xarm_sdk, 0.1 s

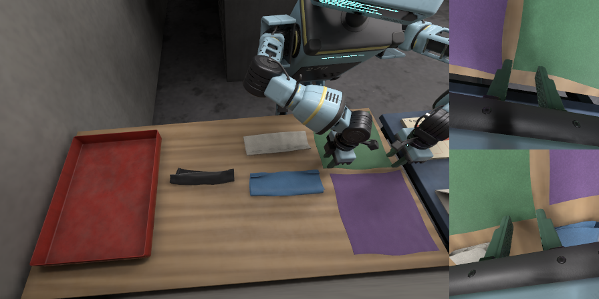R 546 -119 883, 0 0 -100, 100 -4 0, 34. L 566 112 884, 1 0 -100, -100 5 -1, 34. Base. Camera 878 -507 1597, -51 1 -86, 8 100 -4
right.set_servo_cartesian([545.5, -118.8, 882.8, 179.8, 0.2, 87.6])
right.set_gripper_position(261)
left.set_servo_cartesian([565.5, 111.8, 883.5, -179.5, -0.2, -92.7])
left.set_gripper_position(261)
base.move(0.0, 0.0, 0.0)

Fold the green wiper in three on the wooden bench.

right.set_servo_cartesian([546.8, -118.1, 874.9, 180.8, 0.2, 87.1])
left.set_servo_cartesian([565.8, 111.8, 876.0, -180.5, -0.3, -92.7])
